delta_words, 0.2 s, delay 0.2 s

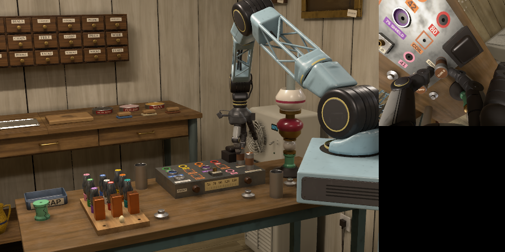R 206 533 2016, 1 100 0, 39 0 92, 29, tips 0 -29 177, 30 125 157, 0 23 181, -30 126 155. Base. Camera 669, -1 21 98, 100 3 0

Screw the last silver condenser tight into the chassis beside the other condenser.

R down 2 near 2 cw 3 close 15t500505498i500502498m500485496r500500500 B500500500
